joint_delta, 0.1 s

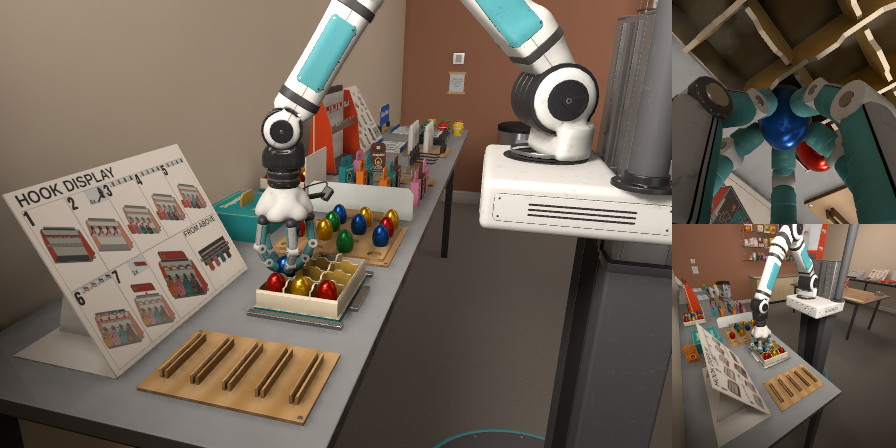R joints -18 34 115 0 31 -71, 512 144 73, 0 0 -100, 2 100 0, 29, tips 0 -22 147, 20 -7 147, 13 19 147, -14 19 147, -21 -7 146. Torso joints 694. Base. Camera 170 1031 467, 25 -91 -32, -96 -27 1

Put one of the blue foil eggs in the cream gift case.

R500500500500500500505t500497499i502499500m501502500r499502500l498499500 B500500500
